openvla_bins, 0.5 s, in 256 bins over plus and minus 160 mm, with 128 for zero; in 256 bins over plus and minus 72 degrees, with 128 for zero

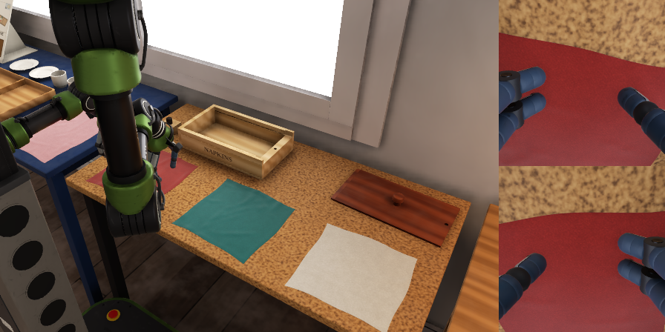R -257 12 1318, -1 80 60, -55 50 -67, 57, tips 0 -38 146, 12 37 147, -12 37 147. L -429 -55 1407, -1 80 60, 46 -53 72, 58, tips 0 38 146, 12 -37 147, -12 -37 147. Base. Camera 863, 0 -80 -60

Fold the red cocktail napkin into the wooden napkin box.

129 154 147 128 128 127 117 128 128 128 128 128 128 128 128 128 129 153 147 128 128 128 117 128 128 128 128 128 128 128 128 128 128 128 128
